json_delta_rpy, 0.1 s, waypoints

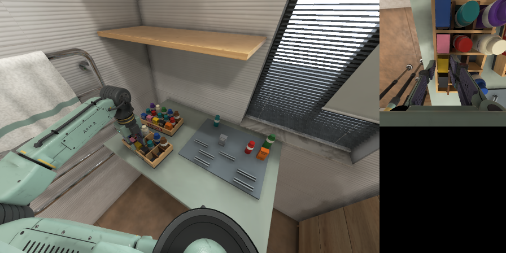R 530 356 81, 0 0 -100, 93 -36 0, 32. Base. Camera 235 22 546, 70 19 -69, 26 -96 0

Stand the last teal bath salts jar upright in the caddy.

{"arm": {"position": {"x": 0.1, "y": 0.0, "z": 28.5}, "rotation": {"roll": 0.0, "pitch": -0.1, "yaw": 0.1}}, "base": {"forward": -0.3, "left": 0.6, "turn_left": 0.0}}
